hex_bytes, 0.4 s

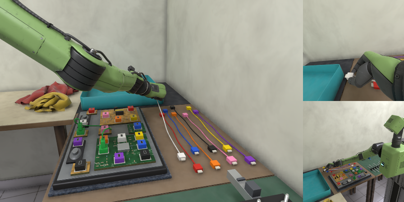R 17 286 910, -5 66 75, 99 -7 13, 7, tips 16 32 124, 16 63 125, 7 45 63, -10 43 56. Base. Camera 359, 0 32 95, 100 1 0

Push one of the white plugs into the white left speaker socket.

9778246AC800800800FFF800800800800800800800800800800800800800800800
